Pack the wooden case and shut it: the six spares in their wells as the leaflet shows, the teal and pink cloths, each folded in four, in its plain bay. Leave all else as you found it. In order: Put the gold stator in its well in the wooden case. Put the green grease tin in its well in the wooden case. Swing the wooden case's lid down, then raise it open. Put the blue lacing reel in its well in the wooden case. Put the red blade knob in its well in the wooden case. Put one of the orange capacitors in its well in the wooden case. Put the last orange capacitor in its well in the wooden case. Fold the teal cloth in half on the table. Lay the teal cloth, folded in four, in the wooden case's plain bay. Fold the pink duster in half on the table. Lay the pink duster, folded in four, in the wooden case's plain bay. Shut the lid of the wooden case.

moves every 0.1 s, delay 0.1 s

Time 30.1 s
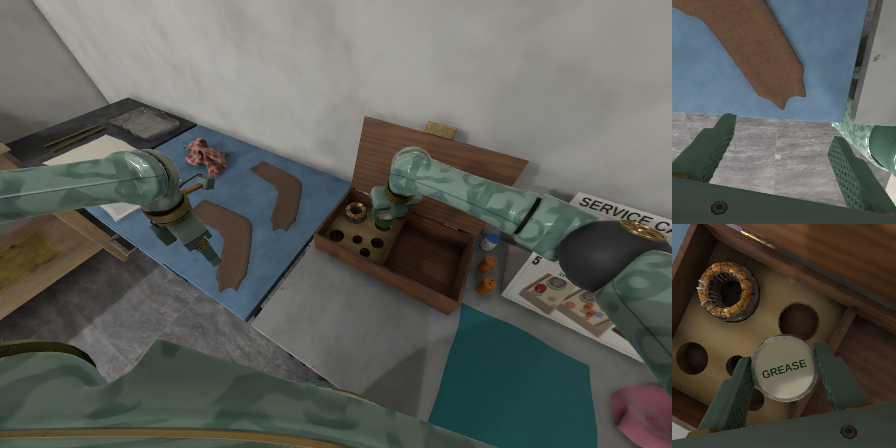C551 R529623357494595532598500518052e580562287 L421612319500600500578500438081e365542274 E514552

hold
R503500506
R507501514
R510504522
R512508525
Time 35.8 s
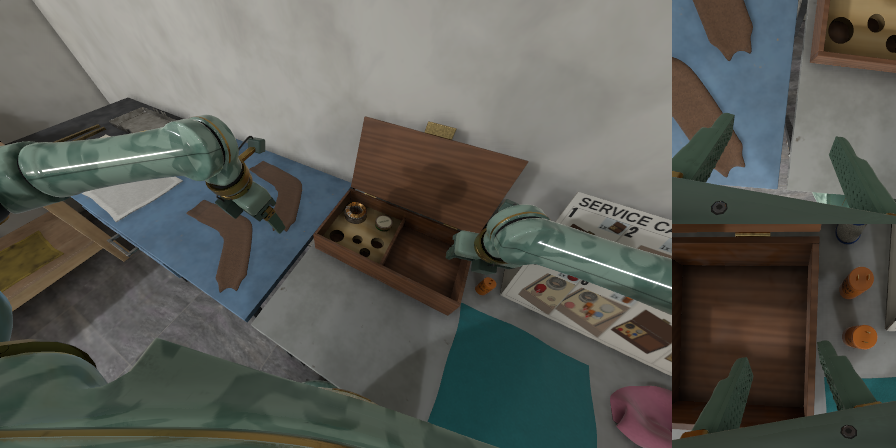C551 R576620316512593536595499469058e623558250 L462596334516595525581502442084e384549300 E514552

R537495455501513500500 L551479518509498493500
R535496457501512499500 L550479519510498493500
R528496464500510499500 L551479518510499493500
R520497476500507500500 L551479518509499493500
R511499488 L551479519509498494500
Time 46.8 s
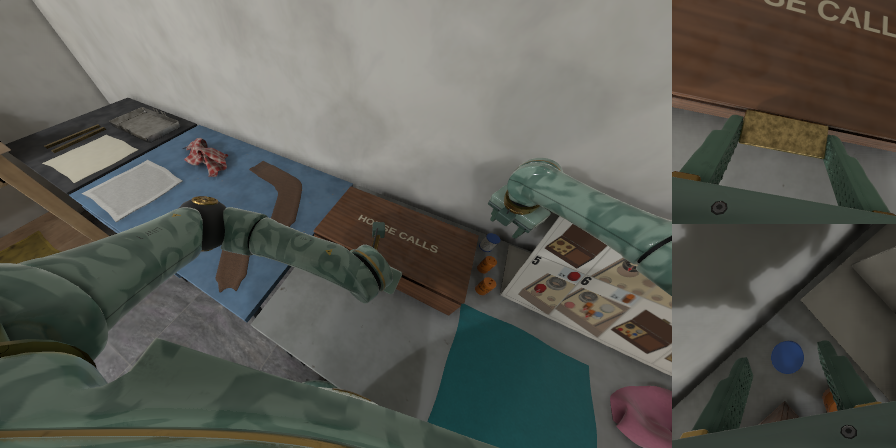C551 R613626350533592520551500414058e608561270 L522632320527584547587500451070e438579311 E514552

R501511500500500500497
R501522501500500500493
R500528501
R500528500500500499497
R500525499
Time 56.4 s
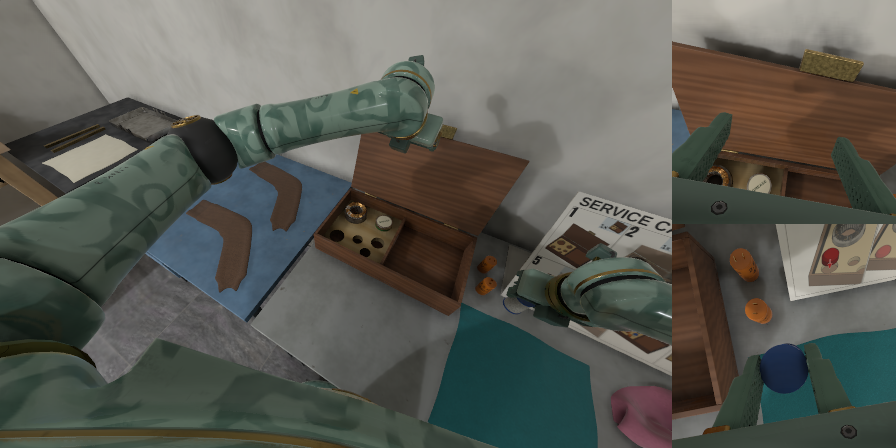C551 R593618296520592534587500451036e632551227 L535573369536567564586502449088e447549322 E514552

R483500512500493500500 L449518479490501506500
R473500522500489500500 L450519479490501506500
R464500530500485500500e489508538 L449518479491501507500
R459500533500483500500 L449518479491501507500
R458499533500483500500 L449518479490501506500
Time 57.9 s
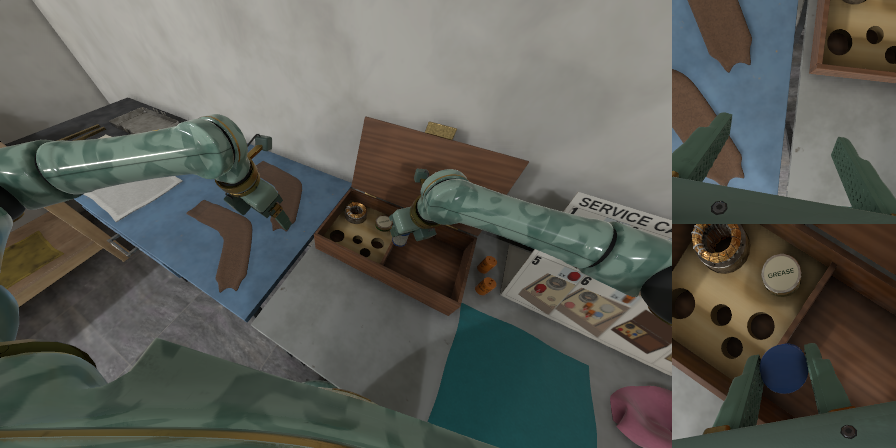C551 R535619341488592537595500531036e600563276 L456600334513597522581502441088e383549299 E514552

R475516519500490500500e474507513 L449516478491501506500
R487525510500494500500e483510505 L450516477491501506500
R496526503 L451515478491501507500
R500521500 L455513480492501506500
R502513499 L472508487495501504500
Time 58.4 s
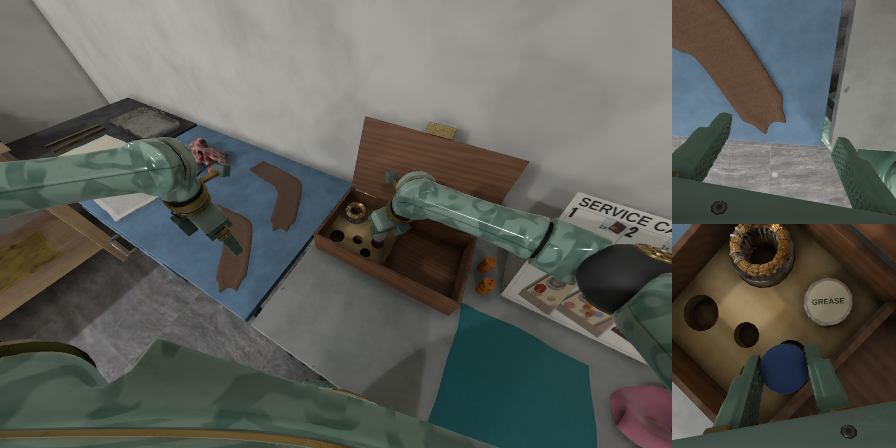C551 R525629348483592534590501544036e587567282 L430609323503600506579501439088e369545281 E514552

L490503495
hold
hold
hold
hold
L491502496498500501500
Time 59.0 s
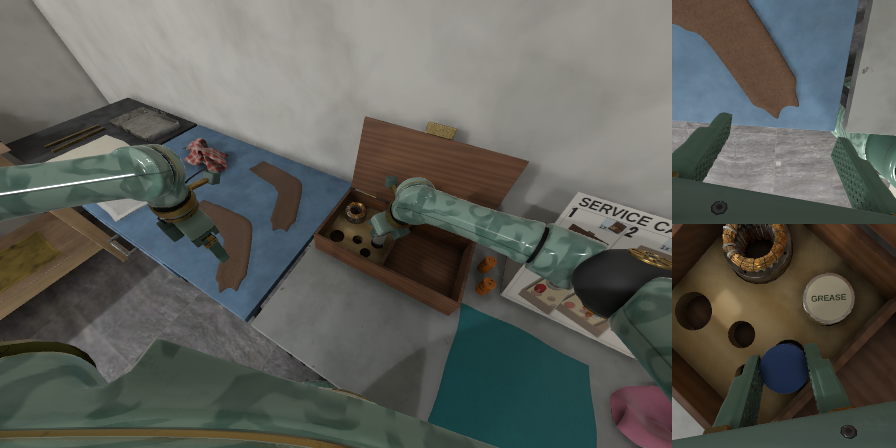C551 R526632348483592535590500544036e587569281 L425610321501600503579501438088e367543277 E514552

L484504493497501502500
L487503494
hold
hold
hold
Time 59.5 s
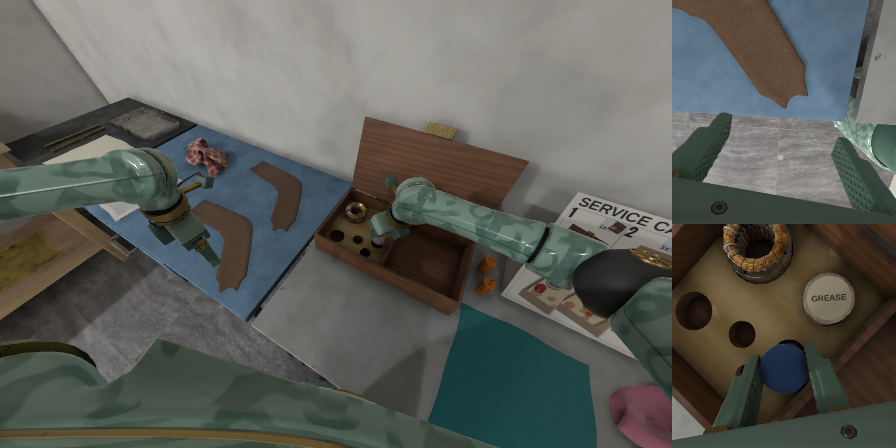C551 R526632348483592535590500544036e587569281 L420611319500600501578501437088e366542274 E514552

hold
R499504500
R499509501
R500511501
R500509500
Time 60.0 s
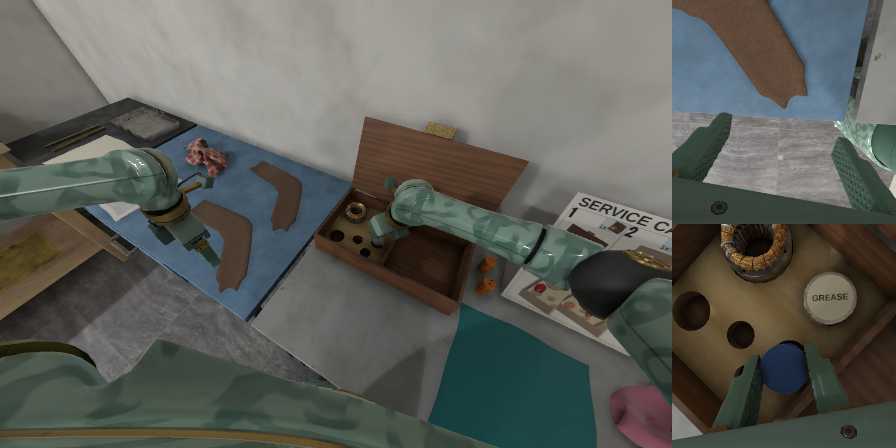C551 R526634348483592534590501544036e586570281 L420611319500600501578501437088e366542274 E514552

R500509499
R500510499
R500511500
R500510500
R500506499
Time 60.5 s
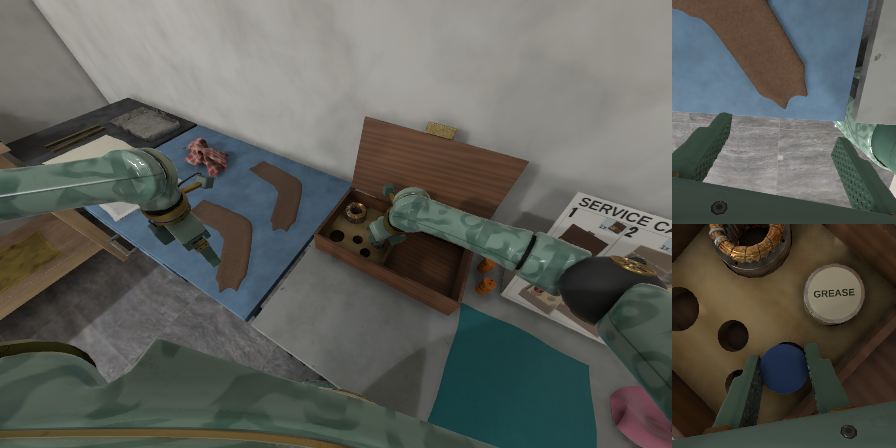C551 R526640349483592535590501544036e584573280 L420611319500600501578501437088e366542274 E514552

hold
hold
R500500500500500500510
R500500500500500500509
hold
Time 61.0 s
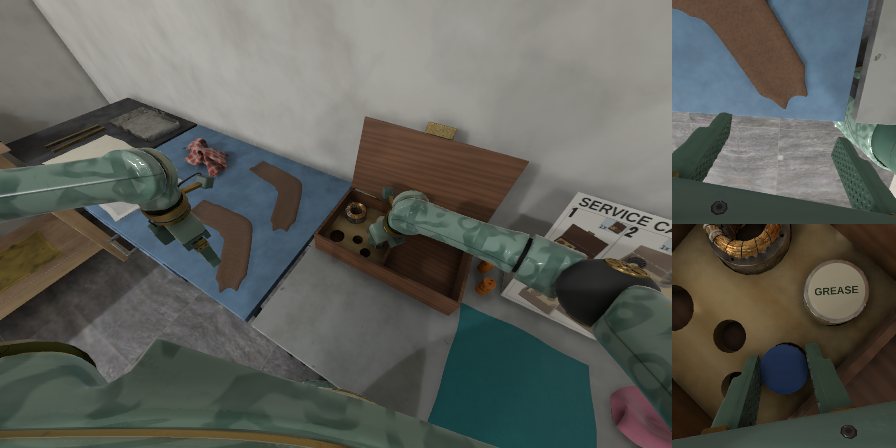C551 R526641349483592535590501543046e584574280 L420611319500600501578501437088e366542274 E514552

R500499499
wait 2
R500498500
R500489500
R502478499
R508468492500501500500
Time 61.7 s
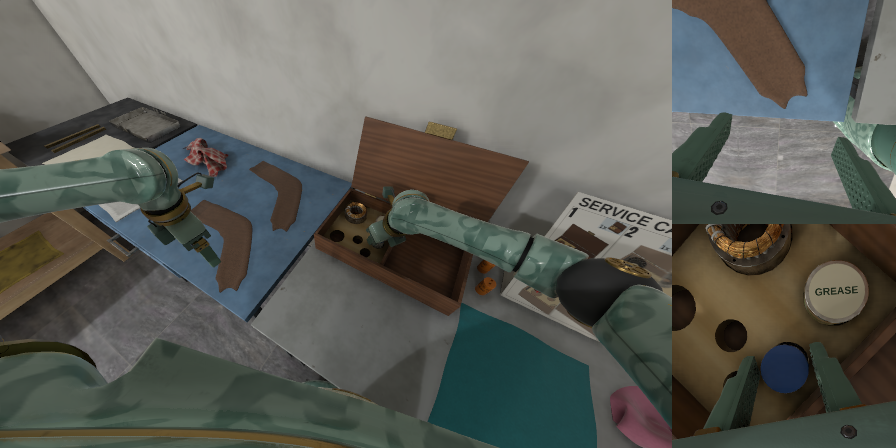C551 R526639348483592535590500544045e585573280 L420611319500600501578501437088e366542274 E514552

R516465484500503500503
R527477473499505500500
R535492465499507500500
R539501460499507500500
R540502459498507500500
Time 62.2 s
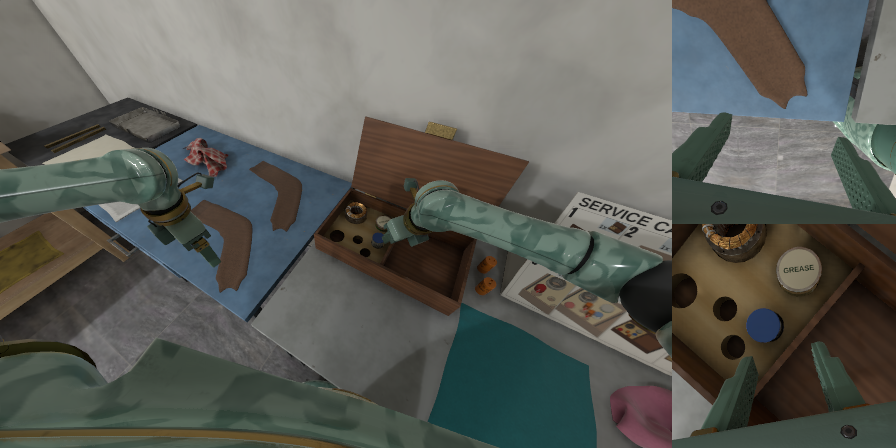C551 R536627338485592536593500537048e600567274 L420611319500600501578501437088e366542274 E514552

R540501459498507500500
R540501459498507500503e535491462
R540502459498507500500e533489459
R541502459499507500500
R540502459499507500500
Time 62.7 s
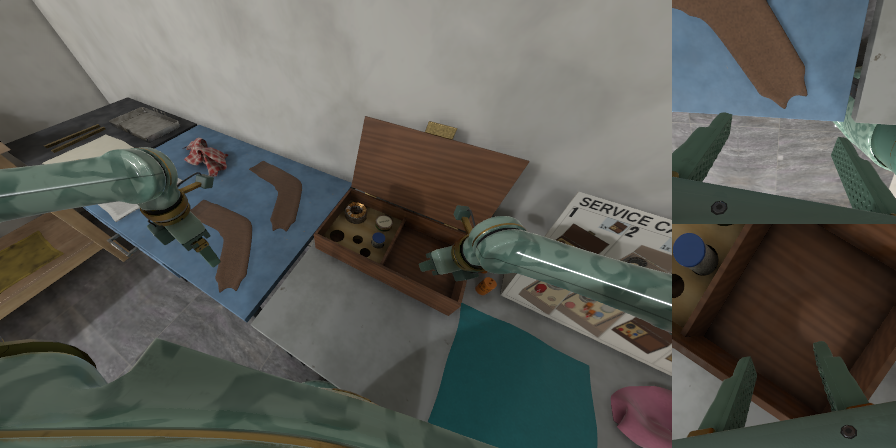C551 R558627317490593536597501525051e619563254 L420611319500600501578501437088e365542274 E514552

R539501459498507500503
R540501460498507500500
R540501459498508500500
R540501460499507500500
R540501460499507500504
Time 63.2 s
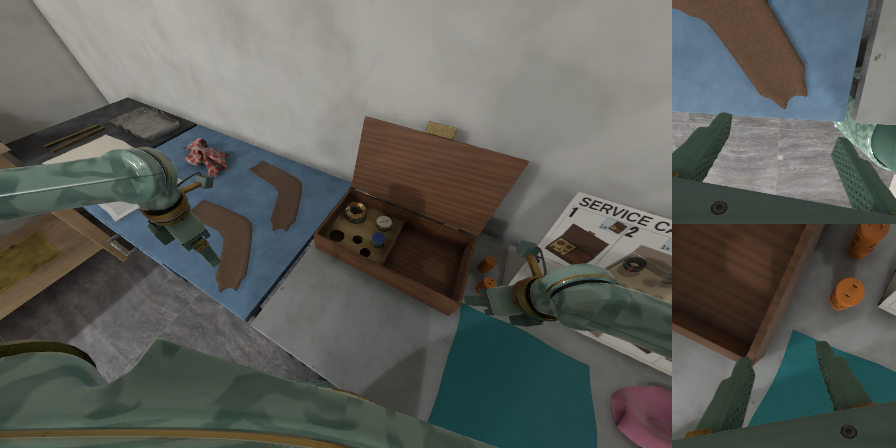C551 R579627296494594535599501512054e631556228 L420611319500600501578501437088e365542274 E514552

R539501459499507500500
R538501459499507500500
R538501458498507500500
R536500457498507500503
R534500454499508500500
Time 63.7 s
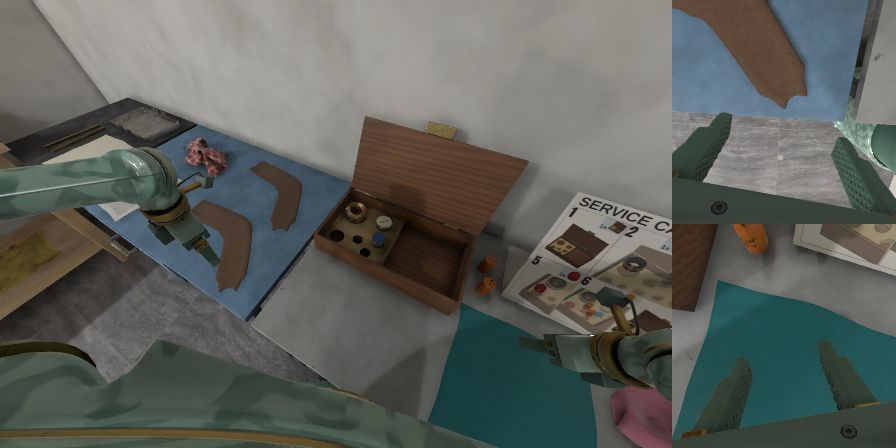C551 R602628273499594533600501499061e632538198 L420611319500600501578501437088e365542274 E514552

R530501452499508500500e486473462
R526501450499507499500
R523501449499507499503
R518501446498507500500
R514500445499508500500
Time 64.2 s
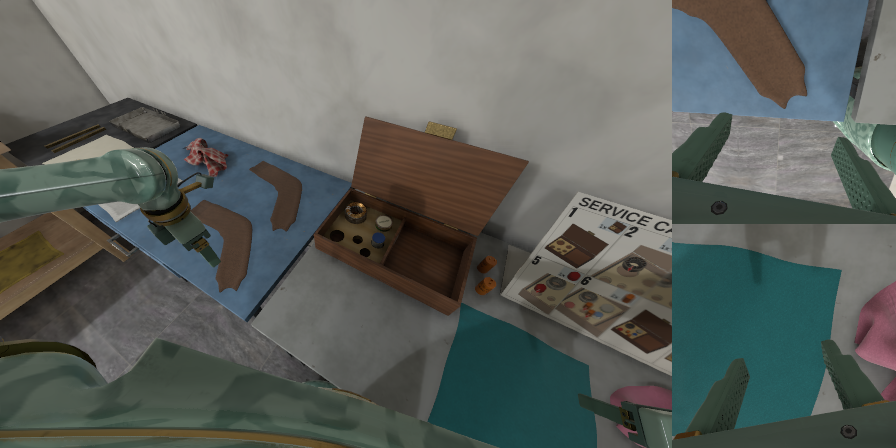C551 R617628247504595532599501485064e623523180 L420611319500600501578501437088e365542274 E514552

R511500444499508500500
R508500444499507500503
R507501445498507500500
R507501447498507500500 L500500500
R505500458499505500500
